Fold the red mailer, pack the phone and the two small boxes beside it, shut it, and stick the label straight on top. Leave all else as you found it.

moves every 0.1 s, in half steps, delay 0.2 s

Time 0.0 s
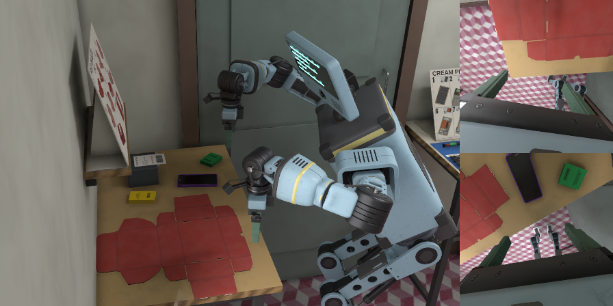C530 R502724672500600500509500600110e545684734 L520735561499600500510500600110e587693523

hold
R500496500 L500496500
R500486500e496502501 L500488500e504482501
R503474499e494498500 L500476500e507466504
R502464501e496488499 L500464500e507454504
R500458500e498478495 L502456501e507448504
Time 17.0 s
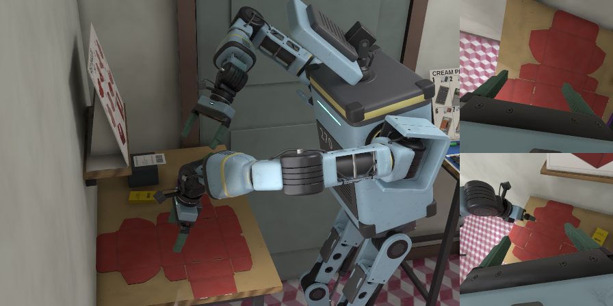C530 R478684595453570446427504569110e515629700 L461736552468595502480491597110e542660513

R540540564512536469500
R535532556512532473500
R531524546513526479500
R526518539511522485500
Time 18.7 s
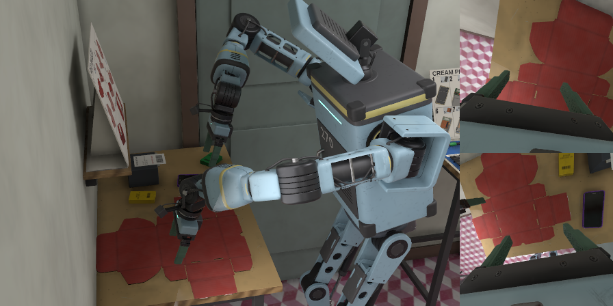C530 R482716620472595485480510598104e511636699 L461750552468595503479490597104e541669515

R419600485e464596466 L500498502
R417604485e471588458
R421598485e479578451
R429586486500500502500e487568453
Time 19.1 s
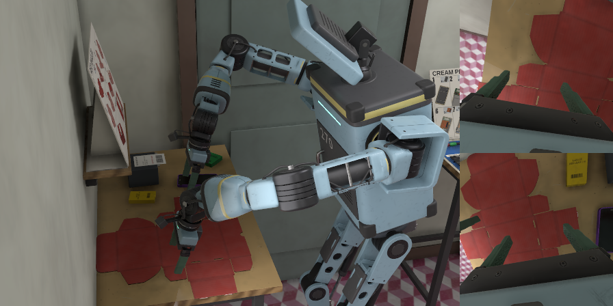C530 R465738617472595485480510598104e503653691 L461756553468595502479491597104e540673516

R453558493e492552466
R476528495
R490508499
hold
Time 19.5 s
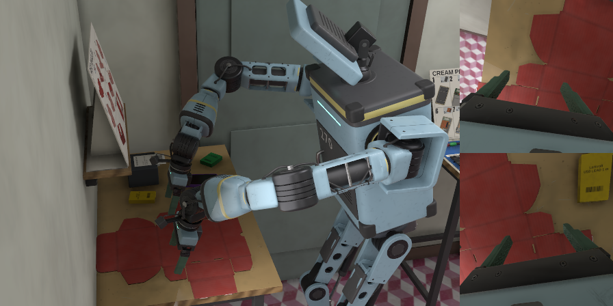C530 R451756614472595485480509598104e500668682 L461756553468595502479491597104e540673516

hold
hold
R496520494 L500520502
R491540490500498500500 L498540502
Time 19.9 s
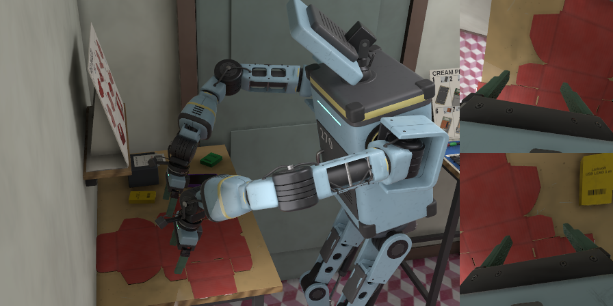C530 R449757614472595485480510598104e500669681 L461756553468595502479491597104e540673516

R494548492 L498546502e493524512
R496538498 L498536500e495516510
R500530502 L500530500e498516508
R502522500 L502524500
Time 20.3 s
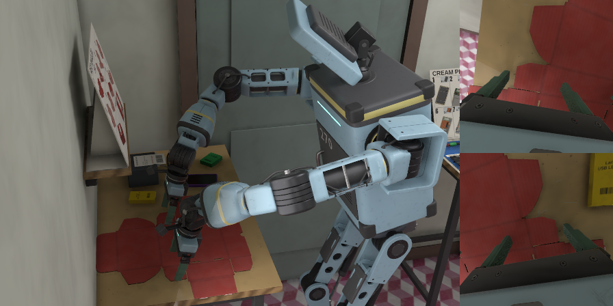C530 R448764612472595485479510597104e499674679 L461764553468595503479490597104e539677518

R502514500 L500514500
L500512500
hold
hold
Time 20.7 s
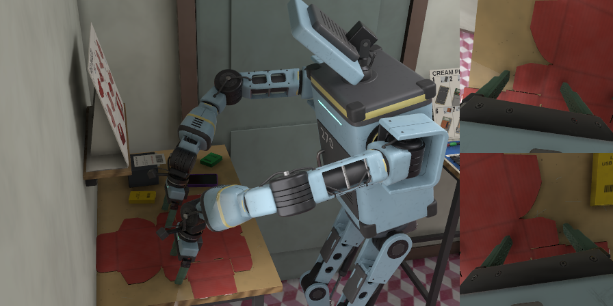C530 R448767612471595485479509597104e500677677 L461767553468595502479491597104e538679520

R503510486 L497508512
R504506474 L495504524
R506500474 L496500526
R505492480 L495492516
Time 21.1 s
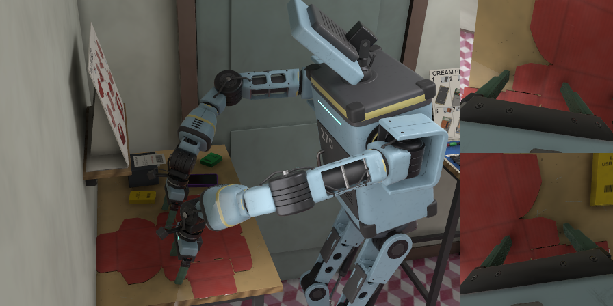C530 R448767612471595488480507598105e499677676 L461767553468595500479493597105e538679521

R503480488492500498500e500484508 L497480510508500502500
R503466490490500499500 L497466510510500503500
R503458486488498499500 L497458514512502503500
R503466486488498497500 L499466512512502503500
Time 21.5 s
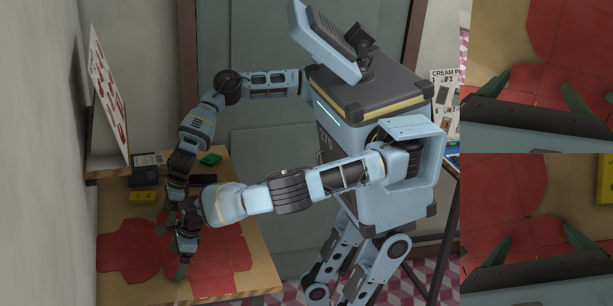C530 R449765610472595485480509598105e499676675 L460765556469595502478491597105e537678521

R498488508490500497500 L502490492510502503500
R494514532492500498491 L506514470508500502491
R494534534492500498500 L508532465508500502500e515518475
R497536518490500499494 L505534482510500501494
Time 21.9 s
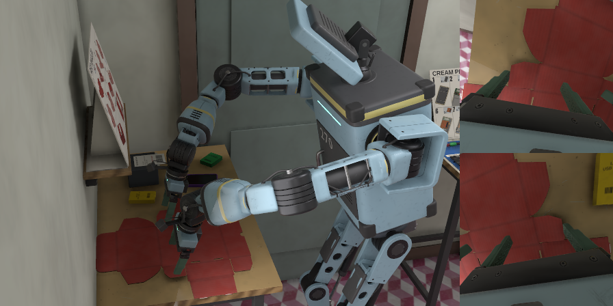C530 R449759609473594479480515597104e499673680 L460759556466594508480485597104e539676517

R502524494 L498522506
R505506478498500500494 L495506522504500500494
R505488478492498498500e498494496 L495488522508500504500
R501472488484500497500 L497474512516500505500
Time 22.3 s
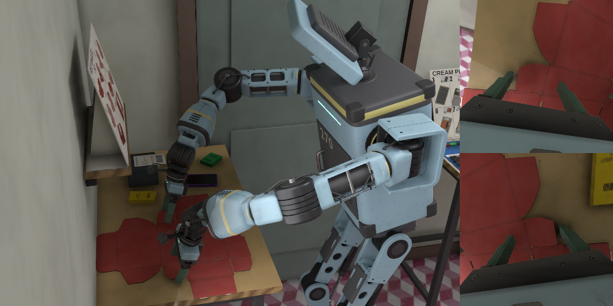C530 R448765614474593475480521596090e500678685 L461765552466593513479480596090e541680514

R503462484476500495500 L497462516522502505500
R505464480474498496500 L495462520524502505500
R506470474478498495500 L496470526522502505500
R504476472484500497500 L494476528518500503500
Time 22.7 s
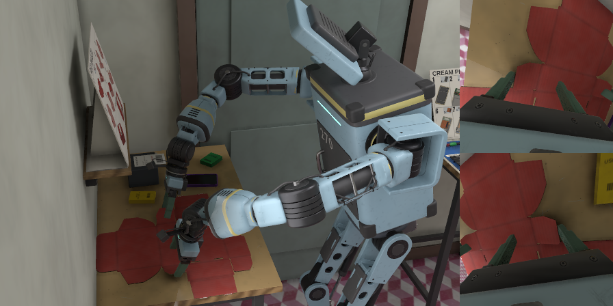C530 R448759611476590465481531593085e500676688 L460759554464590522480469593085e543679511

R506480468490500499500 L494480532
R508488465 L494488534e489492517
R506496470498498496500 L494496530502502498500e487494521
R505500476500498494474 L493500524502502496474
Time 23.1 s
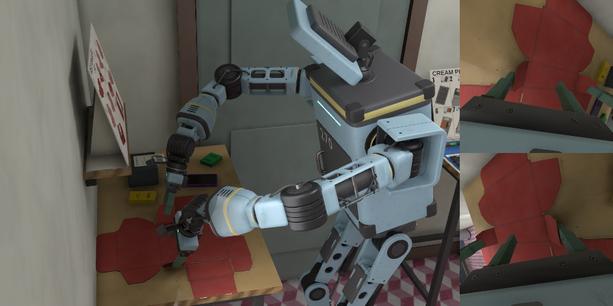C530 R449755606477587457481540590084e500677690 L459755559462587531481460590084e544680509

R505508476502498494500 L495508522502502496500
R506514472500498498463 L494512526502502498465
R506530468 L494530532
R506542464500500500487e500522458 L492542539500500500489
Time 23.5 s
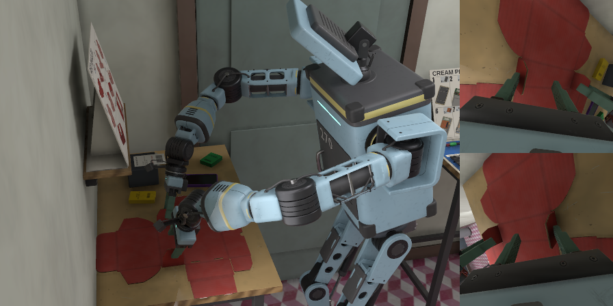C530 R451755600481588456481540590060e500678685 L458755566465588532481459589059e542680513

R505534476 L495534524
R500512496502500502500 L498514504496500500500
R492498529516500505500 L502500470482500497500
R485500555532500506500 L509500445468500494500
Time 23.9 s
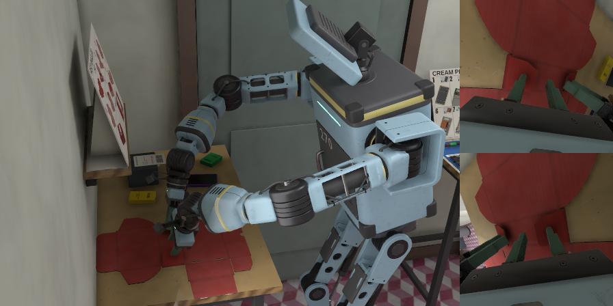C530 R452762594481588456481540590040e500682678 L457762572465588532481459589040e539685519

R482500567541500508500 L508500431459500492500e491460513
R482500563541500508460 L508500433461500492460e491466517
R488498539524500505500 L504498458476500495500e495480512
L503500484e496494504
